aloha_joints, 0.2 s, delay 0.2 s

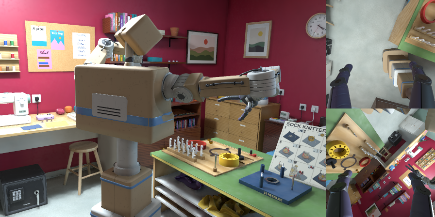R joints 38 99 -31 104 -54 54 12, 334 -382 1135, 26 79 -56, -47 61 64, 126, tips 0 -74 146, 0 74 147. L joints 129 20 -125 73 -84 40 -137, 453 280 1135, 0 0 -100, 0 -100 0, 126, tips 0 75 146, 0 -74 147. Torso joints 546. Base. Camera -954 -749 1380, 85 49 -19, 51 -86 2
[2.260, 0.349, -2.178, 1.266, -1.467, 0.698, -2.386, 1.00, 0.000, 0.075, 0.146, 0.000, -0.074, 0.147, 0.659, 1.730, -0.533, 1.822, -0.940, 0.949, 0.207, 1.00, 0.000, -0.074, 0.146, 0.000, 0.074, 0.147, 0.546, 0.000, 0.000, 0.000]

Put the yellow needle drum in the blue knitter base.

[2.261, 0.352, -2.176, 1.271, -1.467, 0.695, -2.383, 1.00, 0.000, 0.075, 0.146, 0.000, -0.074, 0.147, 1.042, 1.372, -0.976, 1.712, -1.017, 0.843, 0.340, 1.00, 0.000, -0.074, 0.146, 0.000, 0.074, 0.147, 0.547, 0.000, 0.000, 0.000]
